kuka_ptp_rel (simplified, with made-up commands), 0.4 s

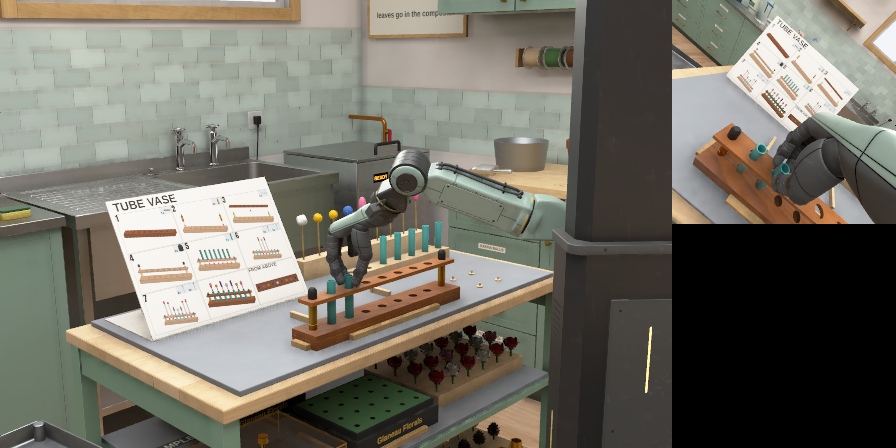R joints -82 -3 113 -22 -76 31, 204 460 128, 5 3 -100, 64 76 6, 11, tips 20 41 148, 31 70 150, 8 72 150, -13 52 67. Torso joints 812. Base. Camera -1382 484 592, 98 0 -22, 0 -100 -1

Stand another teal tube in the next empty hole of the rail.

GRIP(26.6)
SET_thumb({thumb_x 0.0, thumb_y -6.7, thumb_z 1.0})
SET_index({index_x 0.0, index_y 8.5, index_z 0.0})
SET_middle({middle_x 0.0, middle_y 6.8, middle_z 0.0})
SET_ring({ring_x 0.0, ring_y -1.1, ring_z 6.5})
